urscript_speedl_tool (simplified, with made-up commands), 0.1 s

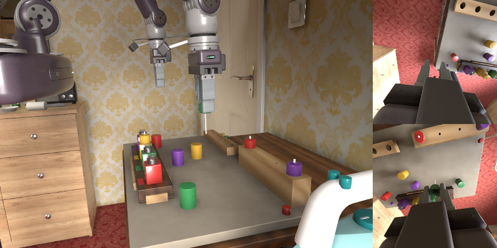R 40 95 604, 1 100 0, 25 -1 -97, 27. L -101 64 984, 1 100 1, 24 0 -97, 27. Base. Camera 291, -1 22 98, 100 4 0

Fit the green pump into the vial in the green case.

right: speedl(in_tool([-0.206, -0.061, -0.036, 0.00, 0.00, 0.00]), a=5)
right: rq_move(255)
left: speedl(in_tool([0.000, 0.000, 0.000, 0.00, 0.00, 0.00]), a=5)
left: rq_move(182)
set_base([0.000, 0.000, 0.00])
